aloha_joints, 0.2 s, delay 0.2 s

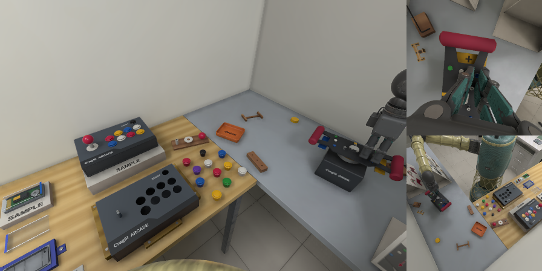R joints 122 57 63 107 104 92 -14, 691 -346 155, -6 -10 -99, -86 51 0, 13. Torso joints 517. Base. Camera 130 28 575, 71 26 -65, 34 -94 0
[2.125, 0.995, 1.095, 1.873, 1.821, 1.598, -0.243, 0.11, 0.517, 0.000, 0.000, 0.000]

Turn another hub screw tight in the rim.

[2.112, 1.001, 1.112, 1.882, 1.769, 1.588, -0.612, 0.06, 0.519, 0.000, 0.000, 0.000]
